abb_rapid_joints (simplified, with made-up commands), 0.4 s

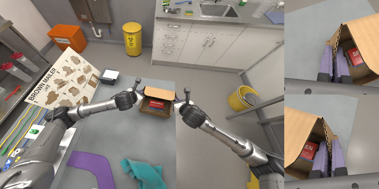R joints 47 45 -67 123 19 -65 49, 522 -136 154, 74 27 -62, 42 -90 10, 7. L joints 45 36 -63 120 19 -68 43, 529 87 154, 72 -31 -63, -46 -88 -10, 4. Torso joints 412. Base. Camera 224 14 693, 48 10 -87, 21 -98 0
T_ROB_R: MoveAbsJ [47.1,45.1,-67.0,123.0,19.1,-64.8,49.1], v10, fine, tool0;
T_ROB_R: g_MoveTo 6.6;
T_ROB_L: MoveAbsJ [44.9,36.4,-63.4,119.6,19.1,-68.3,43.4], v10, fine, tool0;
T_ROB_L: g_MoveTo 3.8;
Set_torso [411.6];
Set_base [0.0,0.0,0.0];

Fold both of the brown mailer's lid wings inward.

T_ROB_R: MoveAbsJ [52.3,49.6,-70.3,120.0,33.2,-52.9,32.9], v60, fine, tool0;
T_ROB_R: g_MoveTo 34.2;
T_ROB_L: MoveAbsJ [49.8,41.2,-66.2,117.0,33.0,-57.4,28.1], v50, fine, tool0;
T_ROB_L: g_MoveTo 34.3;
Set_base [0.0,0.2,0.0];
